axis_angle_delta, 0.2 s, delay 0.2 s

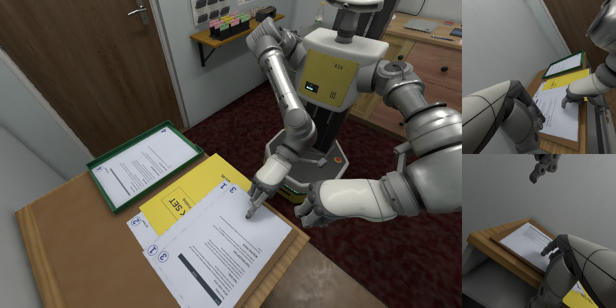R 776 139 0, 35 -2 -94, 94 -5 35, 68, tips 10 -5 134, 17 111 134, 7 47 80, -11 43 71. L 802 261 150, 15 -19 -97, -59 77 -24, 0, tips 23 -48 87, 19 -52 134, 6 -47 80, -11 -43 72. Base. Camera 1029 274 556, -46 -46 -76, -67 74 -4

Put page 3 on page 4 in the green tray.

right position: -4.4 0.2 -0.4; rotation: -0.15 0.99 0.05 0.5; gripper: 5.4; thumb: 0.0 0.0 0.0; index: 0.0 -0.9 0.3; middle: 0.0 0.0 0.0; ring: 0.0 0.0 -0.1
left position: 0.0 0.0 0.0; thumb: 0.0 0.0 0.1; index: 0.0 -0.1 0.0; middle: 0.0 0.0 0.0; ring: 0.0 0.0 0.0
base: 0.0 0.0 0.0
